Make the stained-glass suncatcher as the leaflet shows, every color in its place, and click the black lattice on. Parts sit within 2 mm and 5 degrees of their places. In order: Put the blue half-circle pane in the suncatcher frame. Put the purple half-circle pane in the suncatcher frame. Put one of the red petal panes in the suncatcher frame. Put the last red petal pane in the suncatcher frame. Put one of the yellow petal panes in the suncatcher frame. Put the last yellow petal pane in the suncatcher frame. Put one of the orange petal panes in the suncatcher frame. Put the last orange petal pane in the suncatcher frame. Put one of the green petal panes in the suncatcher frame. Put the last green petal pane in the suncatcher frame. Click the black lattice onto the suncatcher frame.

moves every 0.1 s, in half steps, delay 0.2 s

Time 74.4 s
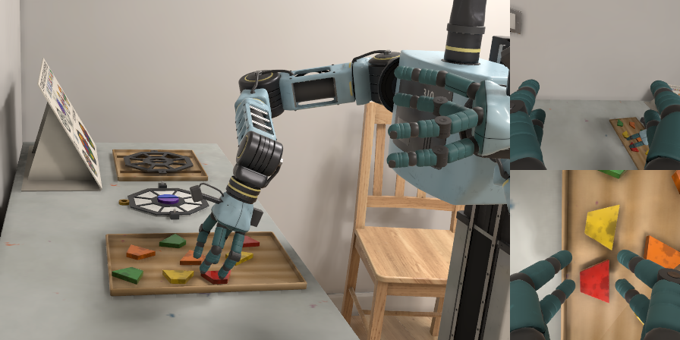C516 R488636556466594490473500596046t519469631i519531631m481531631r481469631e507572637 L545540451402507520517466593112t519566631i519434631m481434631r481566631e612605469

R500510504499502502500
R500520504
R501526503t500506500i500494500m500494500r500506500
R503524504500500500500t500512500i500488500m500488500r500512500
R501516503t500512500i500488500m500488500r500512500
R501508503t500501500i500498500m500498500r500502500
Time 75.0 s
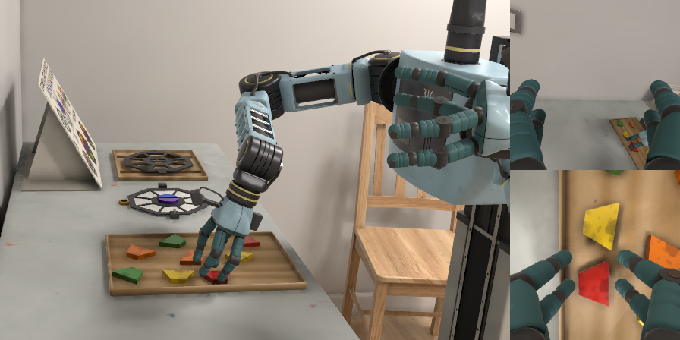C516 R488639556466593490473500596041t519471631i519529631m481529631r481471631e507573637 L545540451402507520517466592112t519566631i519434631m481434631r481566631e612605469

R501508503t500499499i500499499m500496499r500504499
hold
hold
hold
R501504503
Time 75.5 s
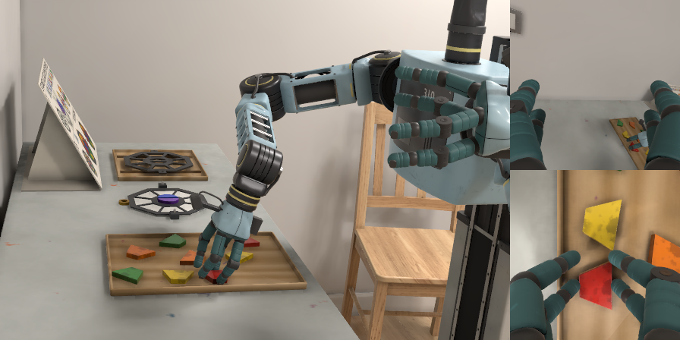C516 R488640556466593490473500596027t519478630i519521630m481526631r481475631e507573637 L545540451402507520517466592112t519566631i519434631m481434631r481566631e612605469

R501490503
R501474507
R494460526
R485456553
R473460585
R463470614r500504499
R456478632
